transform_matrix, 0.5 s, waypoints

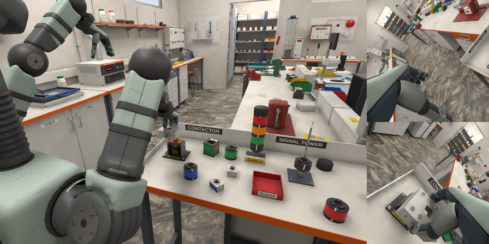R 571 -61 149, 1 1 -100, 100 8 1, 51, tips 14 8 105, 20 72 105, 7 72 105, -8 34 48. L 526 201 462, 0 0 -100, -100 0 0, 81, tips 13 10 103, 18 -89 104, 3 -89 105, -11 -90 102. Base. Camera -110 -464 521, 83 41 -39, 43 -90 -3
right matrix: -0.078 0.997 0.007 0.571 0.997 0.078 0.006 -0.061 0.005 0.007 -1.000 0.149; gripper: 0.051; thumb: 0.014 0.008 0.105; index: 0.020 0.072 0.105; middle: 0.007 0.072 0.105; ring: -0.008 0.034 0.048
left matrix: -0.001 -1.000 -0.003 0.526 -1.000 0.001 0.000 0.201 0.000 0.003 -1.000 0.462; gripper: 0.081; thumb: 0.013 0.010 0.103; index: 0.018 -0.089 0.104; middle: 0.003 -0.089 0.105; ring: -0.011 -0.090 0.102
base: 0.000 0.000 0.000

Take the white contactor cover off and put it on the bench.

right matrix: -0.077 0.997 0.003 0.497 0.997 0.077 0.005 -0.064 0.005 0.004 -1.000 0.092; gripper: 0.036; thumb: 0.021 0.066 0.073; index: 0.018 0.040 0.097; middle: 0.004 0.038 0.092; ring: -0.008 0.036 0.047
left matrix: 0.000 -1.000 -0.001 0.525 -1.000 0.000 0.000 0.201 0.000 0.001 -1.000 0.462
